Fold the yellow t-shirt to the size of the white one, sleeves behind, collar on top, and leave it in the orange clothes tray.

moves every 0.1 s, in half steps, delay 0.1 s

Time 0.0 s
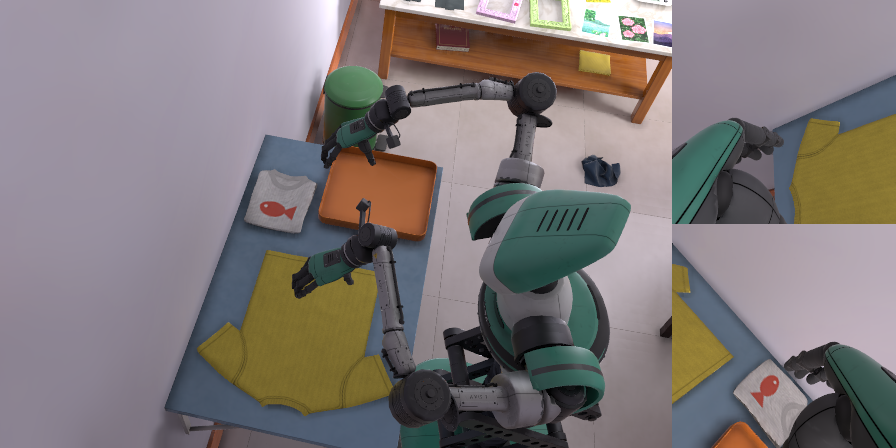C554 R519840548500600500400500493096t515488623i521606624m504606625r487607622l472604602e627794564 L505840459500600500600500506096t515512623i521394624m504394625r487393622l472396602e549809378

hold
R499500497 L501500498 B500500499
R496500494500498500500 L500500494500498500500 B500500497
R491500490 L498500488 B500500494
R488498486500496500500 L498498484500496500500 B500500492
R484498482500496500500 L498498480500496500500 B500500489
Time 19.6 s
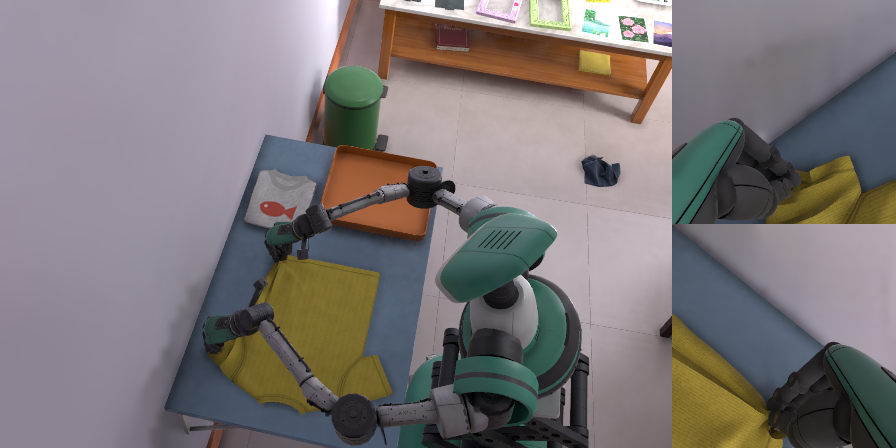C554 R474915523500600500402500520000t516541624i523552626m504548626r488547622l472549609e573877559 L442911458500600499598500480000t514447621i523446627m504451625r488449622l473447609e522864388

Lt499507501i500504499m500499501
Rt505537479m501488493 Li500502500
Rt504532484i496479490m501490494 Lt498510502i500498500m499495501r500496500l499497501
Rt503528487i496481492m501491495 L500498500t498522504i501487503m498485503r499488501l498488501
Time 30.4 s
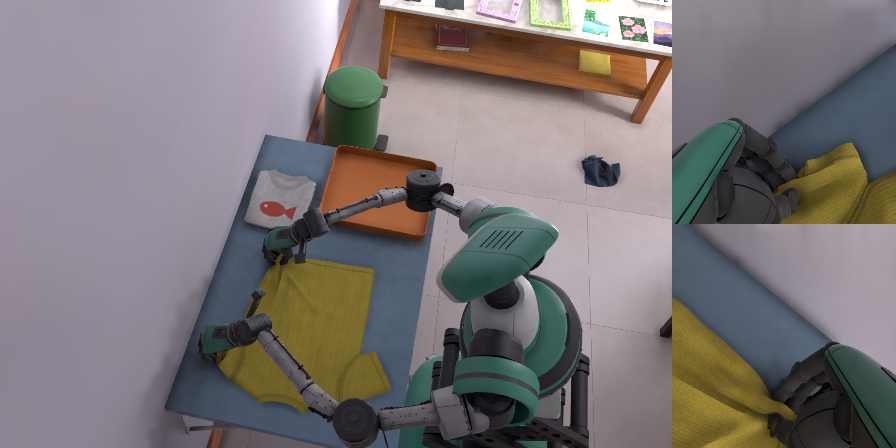C554 R473919522502600499402503521006t516537623i521558624m504559625r488555622l472557609e572879557 L439917455498600500598502480005t516461623i521442624m504440624r488444621l472443609e523867387

Rt500496501 Lm500500501r500501500
Lt500504501
Rt500498501m500499500 Lt500502501i500499501
Rt500505499i500497500m500497500 Lt500495499i500502500m500502500
Rt501511496i500494498m501496498 Lt501488496i500506498m500504499
Rt501515494i500491497m501495498l500499500 Lt502485494i500508497m500505498l500501500
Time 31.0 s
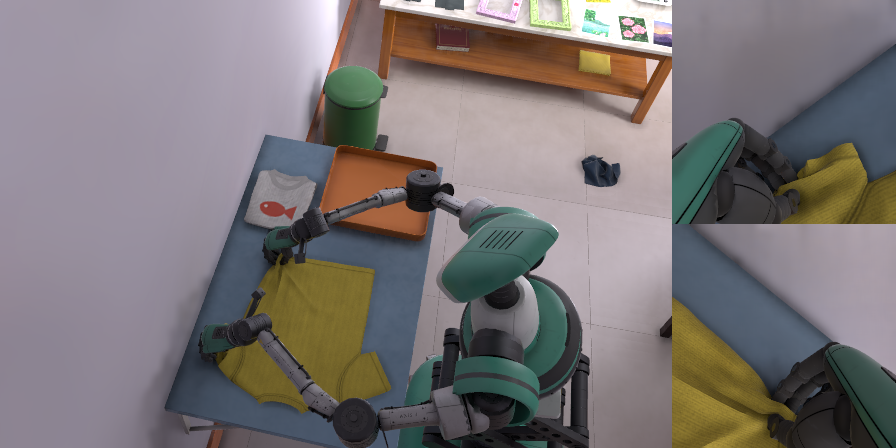C554 R473919522502600499402503521005t516538623i521557625m504557625r488554622l472556609e572879557 L439917455498600500598502480003t515460622i521443624m504441625r488445621l472443609e523867387

Rt501515495m500495498r500499500 Lr500501500
hold
Rm500495498 Lt501489496
Ri499491497m501494498r500499500l500499500 Li499508498m500502500
Rt501515494 Lt501488496l500501500
Rr500499500 Lr500501500
Rr500499500l501499500 Lt502487495i500509497m500502499l500502500
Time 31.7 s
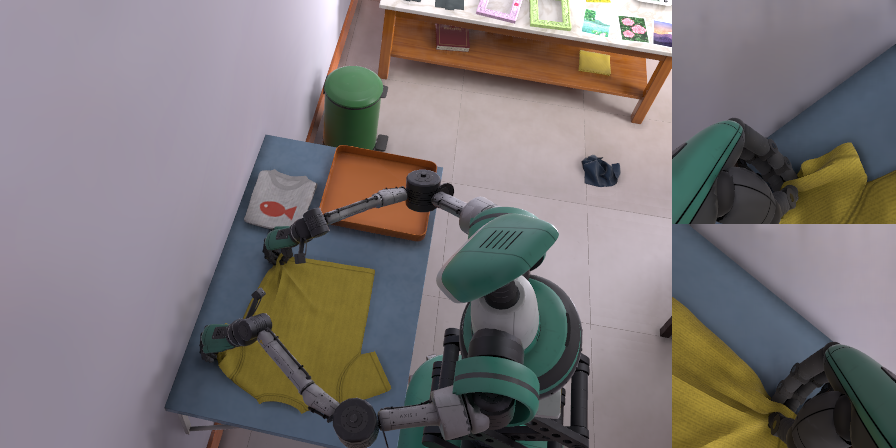C554 R474919521502600499402502521003t516539623i521557624m504557625r488553622l472554609e572879557 L439917455497600501598503480000t515458622i521444625m504445624r488446621l472445609e523867387

Lm500503499r500502500
Li500510497
hold
Lt501486495
Ll500501500
Lr500501500
R499510502 L502512501t501485494i499510496
R499506502502498501500 L504500502500500500500m500502500
R499502502502498505500 L506486502501502503500i499511496
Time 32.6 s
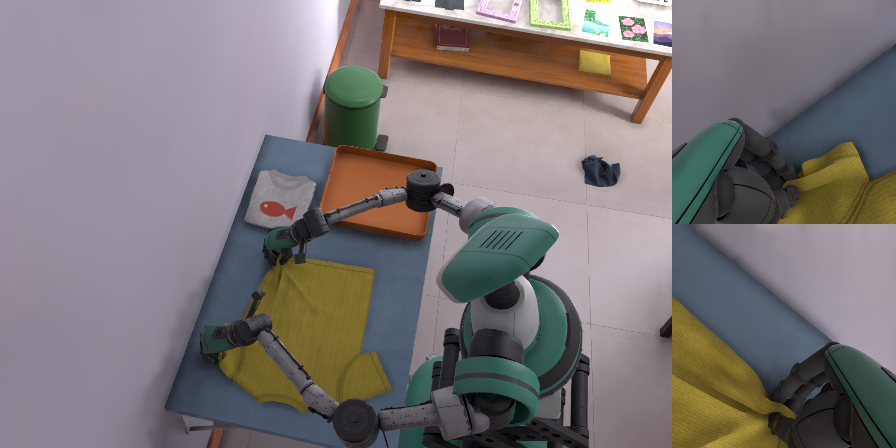C554 R473919521502600499402502521003t516539623i521557624m504557625r488552622l473554609e572879557 L439917454498600500598503480000t516458623i522444625m504447623r488449621l472447609e523867387

R502498501501500507500 L506474500500502504500m500503499
R504492502501500507500 L509466499501500507500l500501500
R504490500501500507500r500499500 L513466499501500507500r500501500
R505490498501500507500 L516468498501500507500
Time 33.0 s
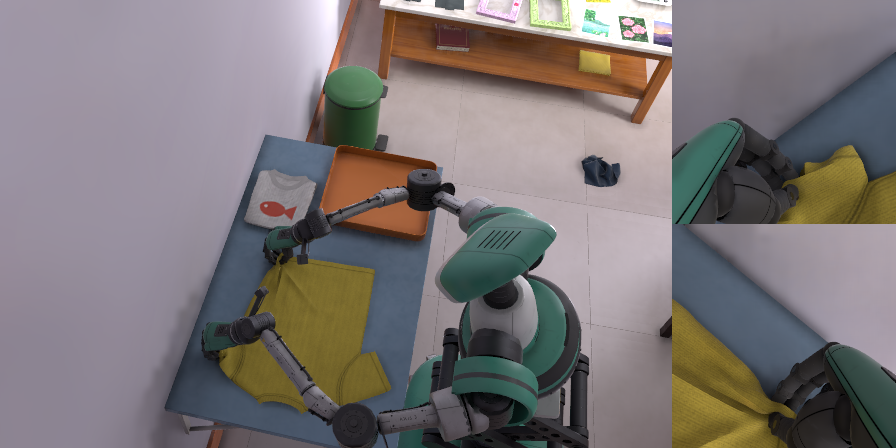C554 R473918522498600501402498520003t516539623i521557625m504557625r488552622l473554609e573879558 L441913455494600501598506479000t516457623i522444625m504447624r488449621l472447609e523866383

R505490498501500507500 L519470495
R506490500501500507500 L521470496502500505500
R506490500501500507500 L523472497501500507500
R507492499501500507500 L526476496501500507500
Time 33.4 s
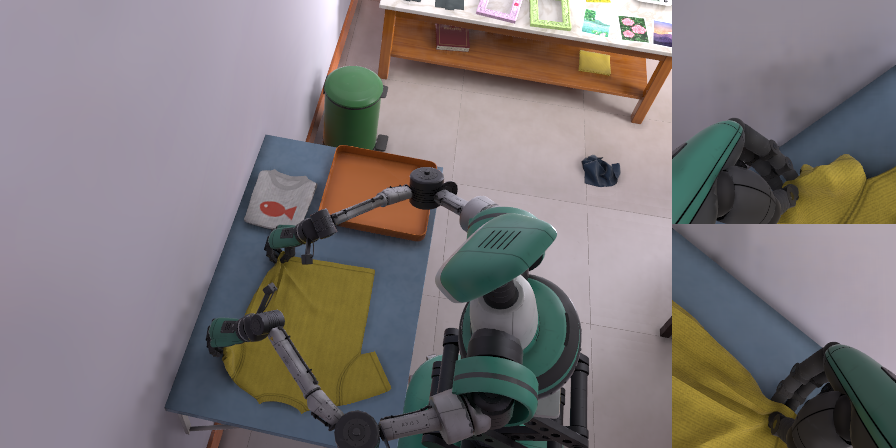C554 R474916522493600502402493520003t516539623i521557625m504557625r488552622l473554609e575879560 L444906454490599502597511480000t516457623i522444625m504447624r488450621l472448609e524865378

R507492499501500507500 L530478495502500505500
R507492499501500507500 L531478494500500504500e507488473
R508494497501500507500 L533480494500500506500
R508494497501500507500 L535482495501500507500
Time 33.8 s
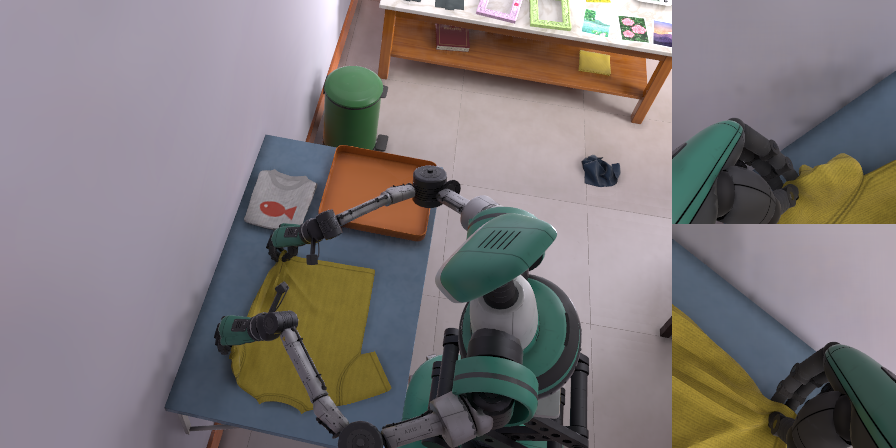C554 R475914521488599503403487520003t516539623i521557625m504557625r487552622l473554609e577879561 L450901453485599503597516480000t516457623i522444625m504447624r488450621l472448609e526863373

R509494499501500507500 L535484493502500505500
R509494499501500507500 L537486494502500505500
R510496498501500507500 L537490494500500506500
R508496497501500507500 L540492493500500506500
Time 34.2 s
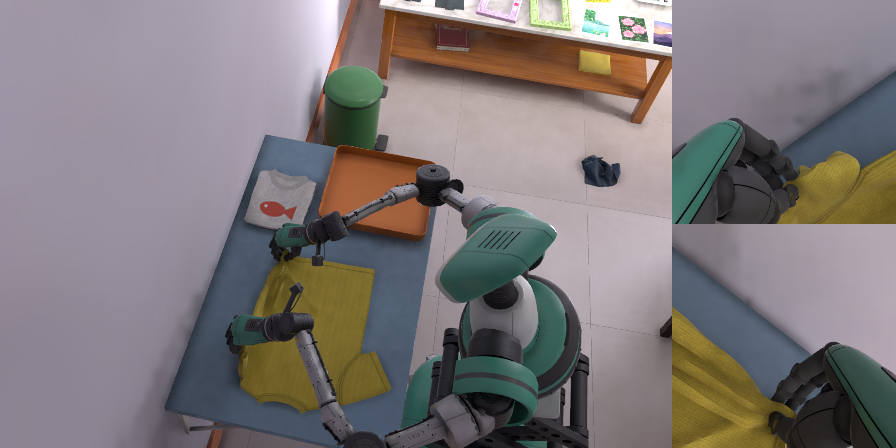C554 R477913521482598504404482520003t516539623i521557625m504557625r487552622l473554609e580880563 L457898452480598504596521480000t516457623i522444625m504447624r488450621l472448609e528863367

R509498499501500507500 L540494493502500505500
R509498499501500507500 L540496493502500505500
R510498498501500507500 L540498493501500507500
R508498497501500507500 L540500493e511496479
